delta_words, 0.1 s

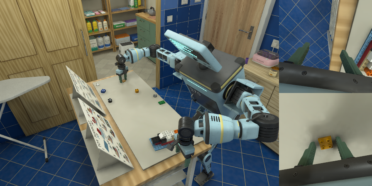R -192 899 1481, 0 100 -1, 61 0 79, 51. L 170 819 591, -1 100 0, -32 0 95, 79. Base. Camera 1764, -3 58 82, 100 5 0

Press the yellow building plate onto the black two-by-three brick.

R right 0 tipaway 0 close 40 L right 0 B500500500
